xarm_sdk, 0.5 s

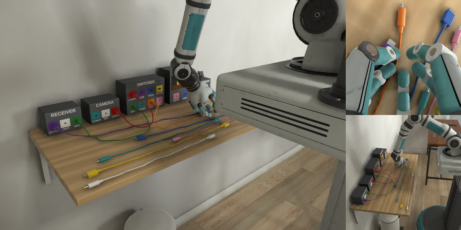R 532 -191 943, -6 -64 -77, -93 32 -20, 26, tips 0 -21 147, 20 -6 147, 12 17 146, -12 17 146, -19 -5 146. Base. Camera -161 588 1336, 71 -59 -38, -63 -77 1
arm.set_servo_cartesian([532.0, -191.4, 943.3, -165.6, -37.4, -118.0])
arm.set_gripper_position(140)
arm.move_thumb(0.0, -21.3, 146.6)
arm.move_index(19.8, -6.4, 146.8)
arm.move_middle(12.2, 16.9, 146.3)
arm.move_ring(-11.9, 17.0, 146.0)
arm.move_little(-19.2, -5.2, 146.0)
base.move(0.0, 0.0, 0.0)

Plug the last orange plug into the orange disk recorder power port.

arm.set_servo_cartesian([529.7, -192.8, 960.9, -164.3, -39.6, -114.9])
arm.set_gripper_position(143)
arm.move_thumb(0.0, -21.1, 146.0)
arm.move_index(20.2, -6.3, 146.6)
arm.move_middle(12.4, 16.9, 146.3)
arm.move_ring(-12.9, 17.1, 147.1)
arm.move_little(-20.6, -5.9, 146.9)
base.move(0.2, -0.1, 0.0)
